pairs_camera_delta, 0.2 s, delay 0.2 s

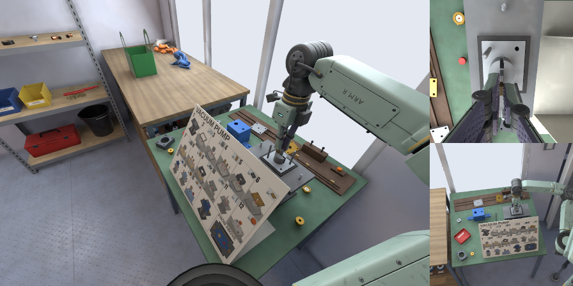R 201 3 546, 0 74 67, -85 35 -39, 4. Base. Head 0 42. Camera 585, 0 -74 -67

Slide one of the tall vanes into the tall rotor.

position x=+0 y=+5 z=+4 rotation rx=+0.0 ry=+0.0 rz=-0.1 grip=-4 | base forward=+0 left=+0 turn_left=+0.0
